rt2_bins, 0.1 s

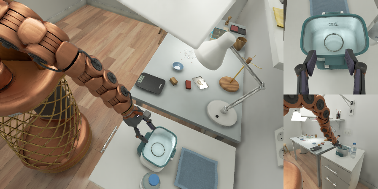R 302 695 134, 40 61 -69, 83 -56 -1, 58. Camera 557 592 764, -59 11 -80, 7 99 9

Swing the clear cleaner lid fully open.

0 128 128 128 128 128 128 101
